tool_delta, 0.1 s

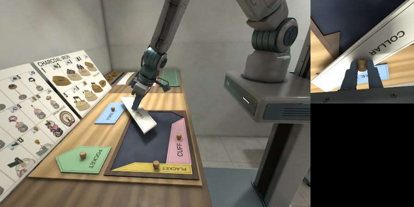R -95 297 619, -41 90 11, -27 -1 -96, 17. Base. Camera 369, -1 42 91, 100 3 0

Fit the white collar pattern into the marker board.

R519558502512500527483 B500500500
